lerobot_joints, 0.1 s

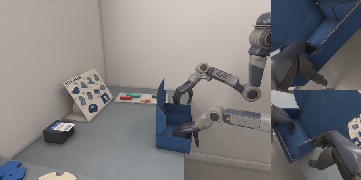R joints -17 7 17 105 20 -79 -29, 456 -118 945, 0 7 -100, 86 52 4, 48, tips 15 16 125, 21 78 126, 4 80 125, -12 81 121, -27 83 109. L joints -13 -4 -8 90 -3 -45 3, 434 61 814, 5 -1 -100, -94 33 -5, 96, tips 15 12 123, 21 -106 124, 4 -106 125, -13 -106 121, -28 -105 102. Torso joints 696. Base. Camera 482 865 1388, 25 -90 -35, -97 -26 -3
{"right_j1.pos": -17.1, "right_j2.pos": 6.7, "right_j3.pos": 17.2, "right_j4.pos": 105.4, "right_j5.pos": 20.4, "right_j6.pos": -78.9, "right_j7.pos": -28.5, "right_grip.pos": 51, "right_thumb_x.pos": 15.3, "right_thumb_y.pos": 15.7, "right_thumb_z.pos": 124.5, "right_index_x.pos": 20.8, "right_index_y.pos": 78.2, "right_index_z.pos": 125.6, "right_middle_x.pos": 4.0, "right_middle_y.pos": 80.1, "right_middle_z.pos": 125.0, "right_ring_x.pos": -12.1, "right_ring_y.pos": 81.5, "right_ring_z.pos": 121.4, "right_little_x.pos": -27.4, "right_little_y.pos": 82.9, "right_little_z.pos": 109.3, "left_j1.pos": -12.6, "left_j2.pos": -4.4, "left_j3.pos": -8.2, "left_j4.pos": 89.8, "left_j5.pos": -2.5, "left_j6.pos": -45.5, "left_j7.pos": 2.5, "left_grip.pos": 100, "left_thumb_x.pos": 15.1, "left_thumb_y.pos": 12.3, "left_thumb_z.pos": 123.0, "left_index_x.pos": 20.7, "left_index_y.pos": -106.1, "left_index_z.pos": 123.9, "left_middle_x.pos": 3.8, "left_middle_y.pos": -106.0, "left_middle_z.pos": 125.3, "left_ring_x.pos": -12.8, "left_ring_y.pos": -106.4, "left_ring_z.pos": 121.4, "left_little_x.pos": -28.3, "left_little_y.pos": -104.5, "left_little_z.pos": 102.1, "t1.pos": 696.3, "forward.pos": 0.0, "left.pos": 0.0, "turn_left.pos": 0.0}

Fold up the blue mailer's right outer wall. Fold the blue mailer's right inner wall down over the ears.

{"right_j1.pos": -15.2, "right_j2.pos": 12.6, "right_j3.pos": 16.3, "right_j4.pos": 99.9, "right_j5.pos": 23.5, "right_j6.pos": -85.5, "right_j7.pos": -42.6, "right_grip.pos": 60, "right_thumb_x.pos": 15.3, "right_thumb_y.pos": 10.7, "right_thumb_z.pos": 124.5, "right_index_x.pos": 21.8, "right_index_y.pos": 88.2, "right_index_z.pos": 124.5, "right_middle_x.pos": 4.0, "right_middle_y.pos": 83.1, "right_middle_z.pos": 125.0, "right_ring_x.pos": -12.1, "right_ring_y.pos": 83.5, "right_ring_z.pos": 121.4, "right_little_x.pos": -27.4, "right_little_y.pos": 85.0, "right_little_z.pos": 109.3, "left_j1.pos": -12.5, "left_j2.pos": -3.7, "left_j3.pos": -8.1, "left_j4.pos": 88.5, "left_j5.pos": -1.9, "left_j6.pos": -47.7, "left_j7.pos": 2.2, "left_grip.pos": 92, "left_thumb_x.pos": 15.4, "left_thumb_y.pos": 12.1, "left_thumb_z.pos": 122.9, "left_index_x.pos": 20.6, "left_index_y.pos": -106.3, "left_index_z.pos": 124.5, "left_middle_x.pos": 4.2, "left_middle_y.pos": -90.9, "left_middle_z.pos": 128.0, "left_ring_x.pos": -12.7, "left_ring_y.pos": -106.5, "left_ring_z.pos": 121.3, "left_little_x.pos": -28.2, "left_little_y.pos": -104.4, "left_little_z.pos": 102.1, "t1.pos": 695.8, "forward.pos": 0.0, "left.pos": 0.1, "turn_left.pos": 0.0}
